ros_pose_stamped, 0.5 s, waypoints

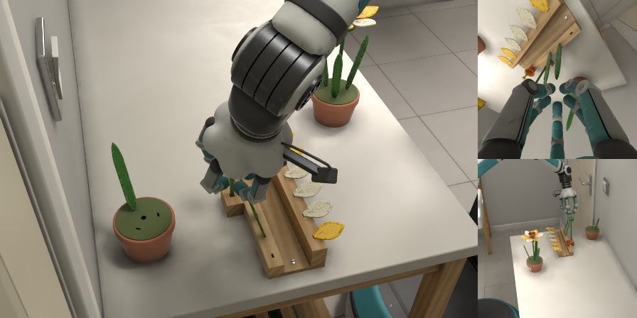R 680 147 174, 6 -41 -91, 99 -9 10, 22, tips 0 -19 146, 18 -6 146, 11 15 147, -11 16 147, -19 -6 147. Base. Camera 821 677 704, -20 -71 -68, -96 27 0
pose: {position: {x: 0.6801, y: 0.1472, z: 0.1742}, orientation: {x: 0.728, y: 0.652, z: -0.119, w: 0.178}}
gripper: {position: 0.0223}
thumb: {thumb_x: 0.0000, thumb_y: -0.0191, thumb_z: 0.1464}
index: {index_x: 0.0184, index_y: -0.0060, index_z: 0.1464}
middle: {middle_x: 0.0109, middle_y: 0.0153, middle_z: 0.1467}
ring: {ring_x: -0.0114, ring_y: 0.0157, ring_z: 0.1468}
little: {little_x: -0.0188, little_y: -0.0059, little_z: 0.1469}
base: {forward: 0.0000, left: 0.0000, turn_left: 0.000}

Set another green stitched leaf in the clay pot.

pose: {position: {x: 0.6653, y: 0.1578, z: 0.1633}, orientation: {x: 0.692, y: 0.674, z: -0.162, w: 0.204}}
gripper: {position: 0.0224}
thumb: {thumb_x: 0.0000, thumb_y: -0.0185, thumb_z: 0.1466}
index: {index_x: 0.0182, index_y: -0.0060, index_z: 0.1464}
middle: {middle_x: 0.0106, middle_y: 0.0154, middle_z: 0.1470}
ring: {ring_x: -0.0117, ring_y: 0.0155, ring_z: 0.1470}
little: {little_x: -0.0188, little_y: -0.0058, little_z: 0.1470}
